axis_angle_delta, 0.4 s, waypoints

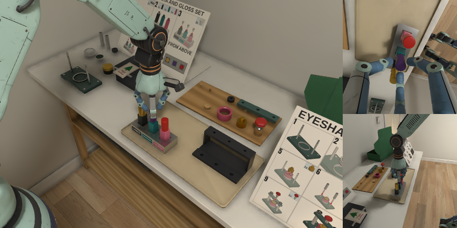R 468 54 130, 0 0 -100, -100 9 0, 33, tips 0 -25 147, 21 12 146, -21 12 147. Base. Camera 50 -519 766, 48 55 -68, 76 -65 0

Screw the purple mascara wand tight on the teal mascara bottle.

position: 0.0 0.0 -0.1; rotation: 0.00 0.00 -1.00 28.8; gripper: 1.7; thumb: 0.0 1.0 0.0; index: -0.7 -0.4 0.0; middle: 0.7 -0.5 0.0
base: 0.0 0.0 0.0
